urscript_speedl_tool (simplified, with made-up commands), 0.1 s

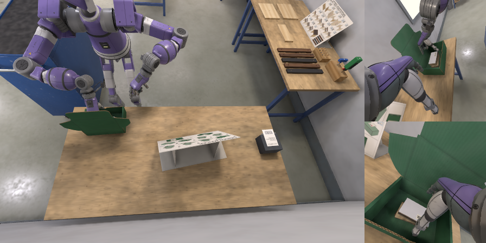R -421 927 481, 9 100 1, 12 0 -99, 71, tips 15 -12 123, 15 103 124, 6 43 74, -10 40 66. L -198 835 606, 0 100 -1, 74 0 67, 72, tips 15 12 123, 15 -105 124, 6 -44 74, -10 -40 66. Base. Camera 1039, 7 89 45, 100 -8 0

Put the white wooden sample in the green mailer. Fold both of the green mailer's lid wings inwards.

right: speedl(in_tool([-0.011, -0.053, -0.061, -0.04, 0.08, 0.00]), a=5)
right: rq_move(85)
right: set_thumb([0.001, 0.056, 0.014])
right: set_index([0.000, -0.061, 0.012])
right: set_middle([0.000, 0.000, 0.000])
right: set_ring([0.000, 0.000, 0.000])
left: speedl(in_tool([-0.028, -0.018, -0.002, 0.12, 0.23, -0.09]), a=5)
left: rq_move(90)
left: set_thumb([0.000, -0.092, 0.016])
left: set_index([-0.001, 0.112, 0.021])
left: set_middle([0.000, 0.000, 0.000])
left: set_ring([0.000, 0.000, 0.000])
set_base([0.000, 0.000, 0.00])
